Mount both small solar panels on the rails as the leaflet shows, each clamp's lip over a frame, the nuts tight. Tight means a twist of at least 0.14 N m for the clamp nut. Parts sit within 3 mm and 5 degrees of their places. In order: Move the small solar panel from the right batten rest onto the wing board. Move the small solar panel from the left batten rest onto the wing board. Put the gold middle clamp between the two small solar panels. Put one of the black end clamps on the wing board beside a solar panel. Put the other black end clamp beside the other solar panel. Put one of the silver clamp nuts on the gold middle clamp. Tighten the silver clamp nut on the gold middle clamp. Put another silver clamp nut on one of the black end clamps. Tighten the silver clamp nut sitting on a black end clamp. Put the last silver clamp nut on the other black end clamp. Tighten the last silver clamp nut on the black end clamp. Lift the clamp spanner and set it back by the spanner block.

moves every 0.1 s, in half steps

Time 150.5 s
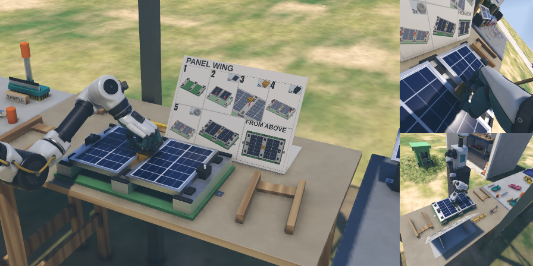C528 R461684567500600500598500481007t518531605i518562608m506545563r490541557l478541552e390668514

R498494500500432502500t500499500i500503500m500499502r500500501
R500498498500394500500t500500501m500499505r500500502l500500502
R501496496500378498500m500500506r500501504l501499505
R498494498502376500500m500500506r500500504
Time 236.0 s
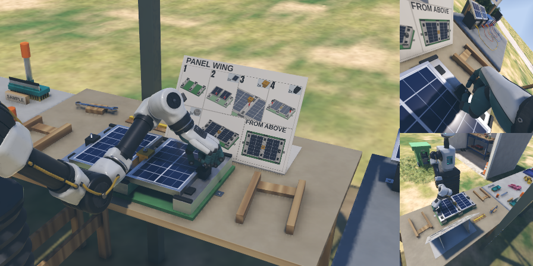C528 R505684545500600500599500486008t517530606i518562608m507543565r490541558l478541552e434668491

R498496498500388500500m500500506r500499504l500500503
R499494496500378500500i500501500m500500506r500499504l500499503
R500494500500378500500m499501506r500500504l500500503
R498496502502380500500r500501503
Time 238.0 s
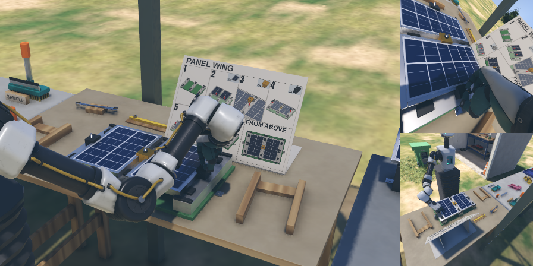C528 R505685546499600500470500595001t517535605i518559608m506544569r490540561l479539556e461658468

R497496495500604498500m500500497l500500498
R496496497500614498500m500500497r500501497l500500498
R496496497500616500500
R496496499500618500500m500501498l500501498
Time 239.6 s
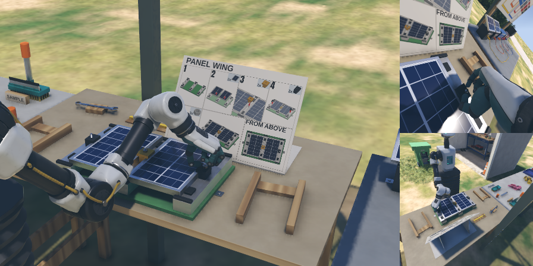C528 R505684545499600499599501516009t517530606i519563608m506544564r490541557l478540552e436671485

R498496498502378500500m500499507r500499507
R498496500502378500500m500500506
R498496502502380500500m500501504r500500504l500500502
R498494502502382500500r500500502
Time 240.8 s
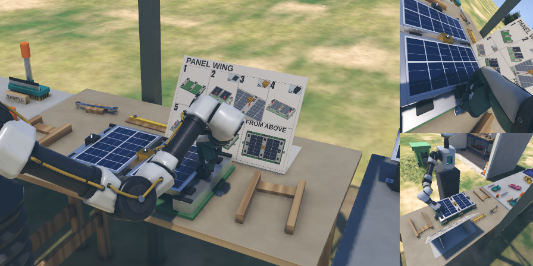C528 R505685546501600500468500595003t517533606i518560608m506543574r490540566l478539559e461657470

R498498498500508500500i501494497
R498498498500544500500m500500497r500500497l501501497
R499498496500582500500t501503498m500500497r500500497
R497498495500606500500t501504498i501494497m500500497l501500498
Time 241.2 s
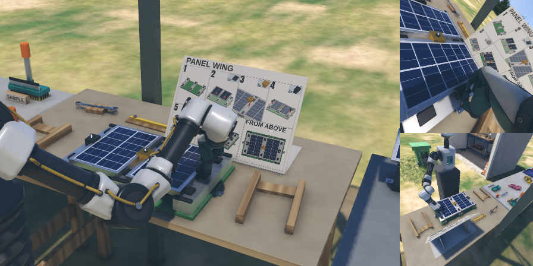C528 R505685546500600500493500600002t517534605i518560608m506544570r490540562l479540556e459661465

R497498495500616500500m500500497r500500497l500500498
R496498497500616498500m500500497l500500498
R494498499500618498500m500500497r500501497l500500498
R494498499498618500500m500500497l500501498
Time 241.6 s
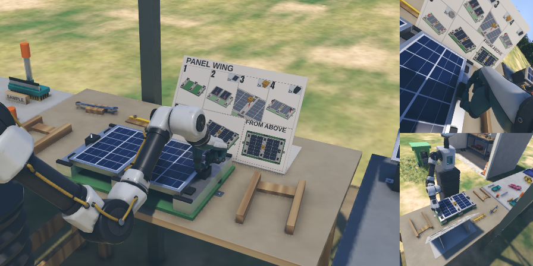C528 R505685545500600500558500582002t518534605i518560608m506544567r490540559l479540554e447671468

R494498499498622500500m500500497r500501498l500501498
R494498499498624500500m500501498r500501498l500501498
R494498499498624498500t500504499
R496496501498594498500t500502499i501497499r500501500
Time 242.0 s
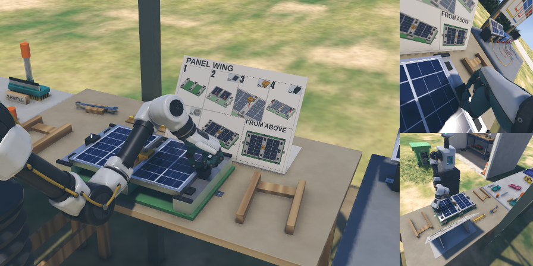C528 R505685545499600500600501503003t518534605i518559607m506544563r490542556l478541551e435670487

R496494501498550498500t500499500i500501500m500499501r500499501l500500501
R496492499t501497501i500502500
R496492499t500496500i499503500
R498492500500472500500
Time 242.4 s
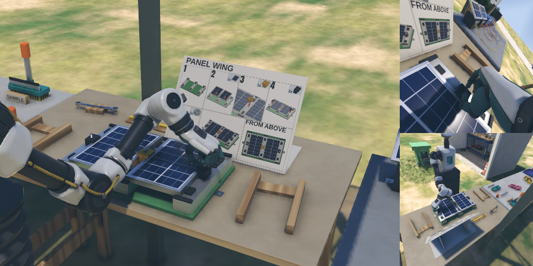C528 R505685545500600500598500481005t518532606i518561608m506543564r490541557l478541552e433668492

R498494500500428502500t500499500i500502500m500500504r500500502l500500502
R500496498500392500500m500500506l500500503
R500496498500380500500t500500501i500501500m500500506r500501505l501498505
R498496498502376500500m500500506r500500504l500499503
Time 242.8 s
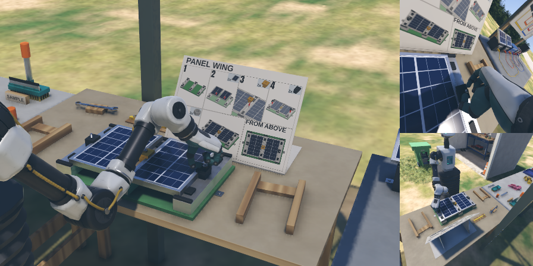C528 R505684545500600499591500540008t518530606i518563608m506543570r490541560l478540555e439672479

R498494500502380500500
R498494500502380500500r499500502l500500502
R498494502502382502500r499500502
R498496500502384502500r500500502
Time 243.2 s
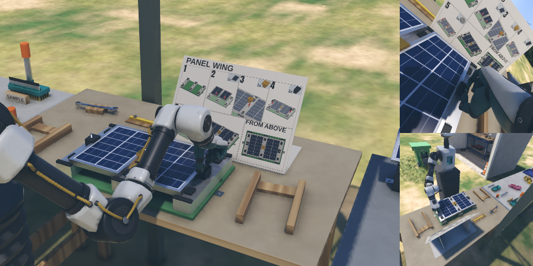C528 R505685545501600498534501594008t518530606i518564608m506543573r490541564l478540558e453666464

R498496502502386502500r500500502
R498496502504400503500t500505500i501495500l501499501
R498496502504436503500
R498498500502474500500i500495500m500500501
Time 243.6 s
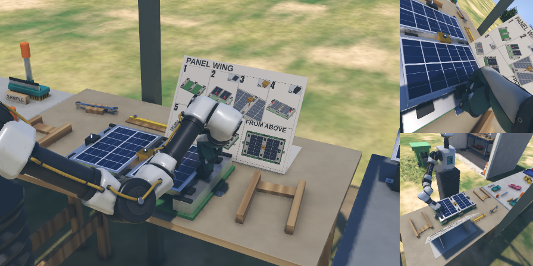C528 R505685546500600500470500595003t518533607i519560608m506543574r490541566l479539560e461657469

Rt499500500i500499500
Rt500500498i500497498m500501500r500500499l500500499
Rt500503498i501495497m500500497r500500497l500500498
R498498498t501505497i501493496l501500497
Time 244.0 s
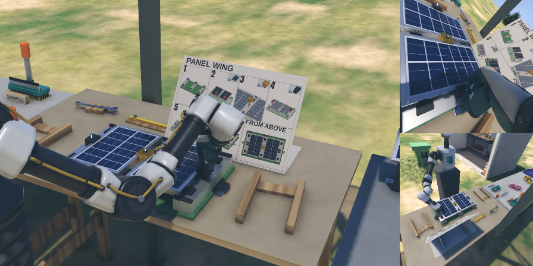C528 R505685546500600500468500595003t518534605i518560608m506543572r490541564l479539558e461657470

Rm500500497r500500497
Rt500505498i501492497m500500497r500500497l501501497
R498498498500502500500m500500497
R498498498500530500500m500500497r500500497l500500498
R499498496500572500500m500500497l500500498
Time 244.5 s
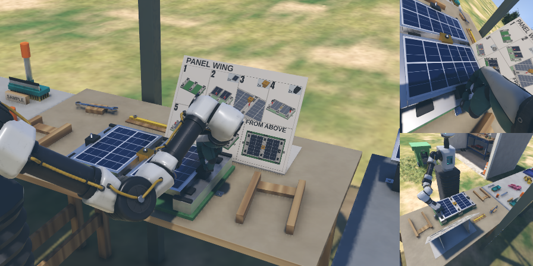C528 R505685546500600500473500596002t518534606i518559608m507543568r490541561l479540555e461657469

R497498495500602500500m500500497r500501497l500500498
R497498495500614500500
R497498495500616500500t501505498m500500497r500501498l500501498
R496498497500620498500
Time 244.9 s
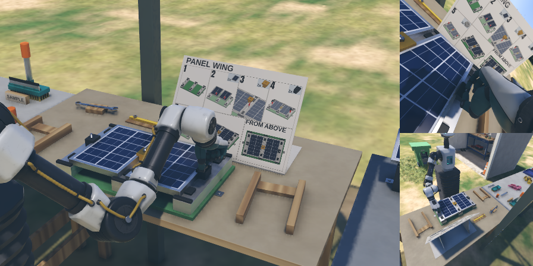C528 R505685546500600500534500594002t517534606i518559608m507543565r490541558l479540553e452668464

R494498497500620498500
R494498499500620500500m500502499r500501499l500501499
R494498499500624500500
R494498501498626500500
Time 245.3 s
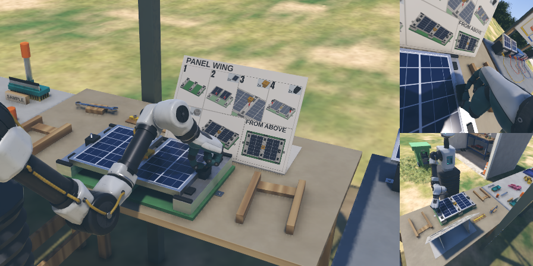C528 R505685545499600501592500540002t517534606i518558608m507545563r490542557l478541551e438672480

R494498501498606498500t501503499i501496498
R494496501498564498500t500501500i500499500m500499500
Rt500498500i500502500
R496494499500506500500t500496500i499504500
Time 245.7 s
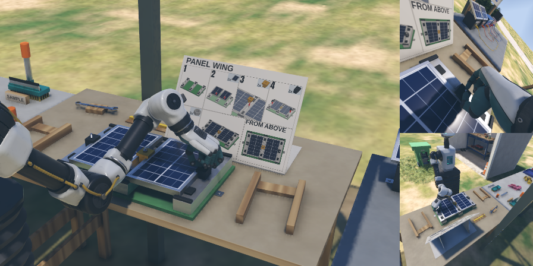C528 R505685545500600500598500481003t517534606i518559608m507545563r490542556l478541551e433668492

R496494499500486500500t500495501
R498494500500442500500t500499500
R500496498500400500500t501500500i500502500m500499505r500499502l501498502
R501496496500382498500m500499506r500498506l501498505
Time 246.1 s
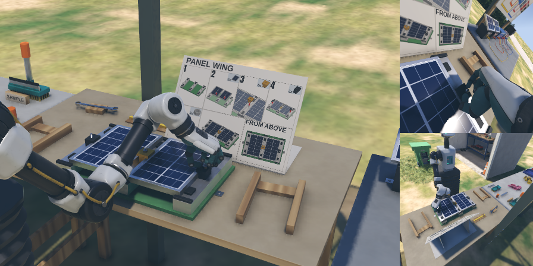C528 R505685545500600500600500505008t517530606i518562608m507544563r490542556l478541551e436671484

R500494498500378498500m500500506r500500505l500499504
R498494500500380500500m500500506r500499503l500499503
R498494502502380500500m500500505r500500502l500500502
R498494502502382502500
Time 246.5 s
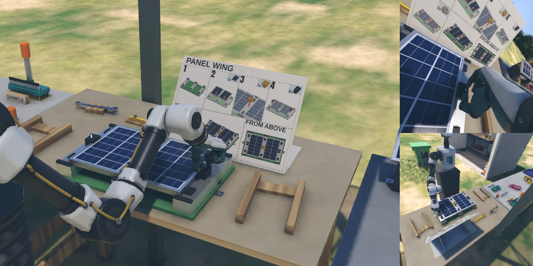C528 R505685545501600499557501582008t518530606i518563608m507543572r490541562l478539556e448670467

R498496500502382502500m500500502r500500502l500500502
R500494500502384500500r500500502
R498496502504390501500t500504500i501495500r500500503l501500502
R498496502504424503500t500505500
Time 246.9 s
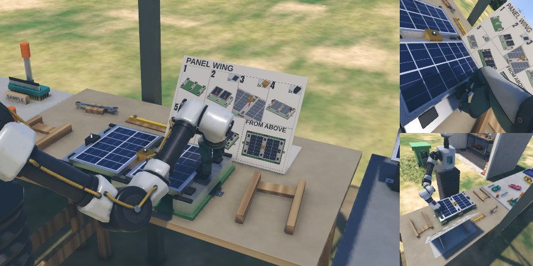C528 R505685545501600499483501599007t518531606i518563608m507543574r490541565l479539558e460659467

R498498502502466502500i500495500
R496498497500492502500i500500499l500500501
Rt500498500i500498499
Rt500501499i501496498m500500498r500500498l500500499
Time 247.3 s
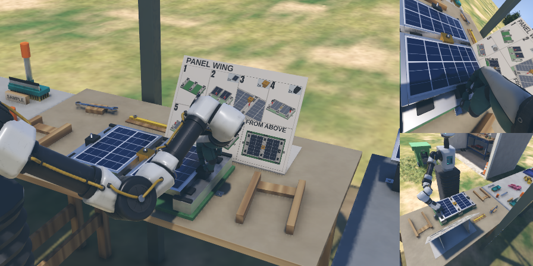C528 R505685546500600500468500595002t518534606i518560608m507543574r490541566l479539560e461657470

R498498500500506500500t500504498i501493497m500500497r500500497l500500497
R498498498500538500500t500505497i501493496m500500497l501500497
R499498496498578500500t500505498i501492497m500500497r499500497l501500497
R497496495498606498500m500500497r499500497
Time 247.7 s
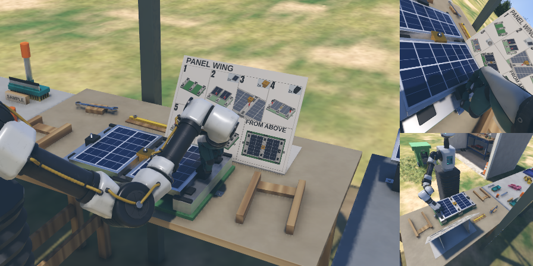C528 R505685546499600500491500600001t518535605i518559607m507543571r490541563l479539556e459660466

R497496495500616498500m500500497l500500498
R496498497500618498500m500500497r500500497l500500498
R496498497500618500500m500500497l500501498
R496498497500620500500
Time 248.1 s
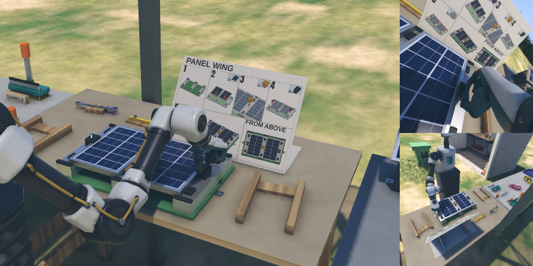C528 R505685545499600500564500577001t517535606i518559608m507543567r490540559l479540554e447670468

R494498497498622498500t501505497m500500497r500501497l500501498
R494498497498624498500
R494498499498624500500
R494496499498600500500t500503499i501496498r500500501
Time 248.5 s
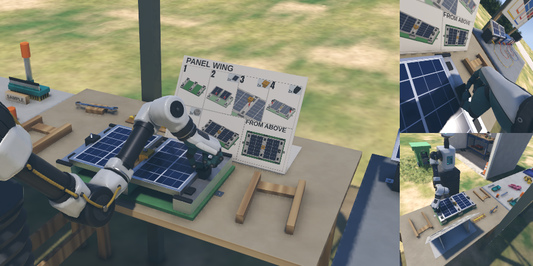C528 R505685545499600501600501506002t518534606i518558608m507543564r490541557l478541552e435671486

R494494501498556498500t500501500i500500501m500500501l500500501
R496492499t500498501i500502500
R496492499500504500500t500495502i499504500
R498492500500478500500t500496500i499504499
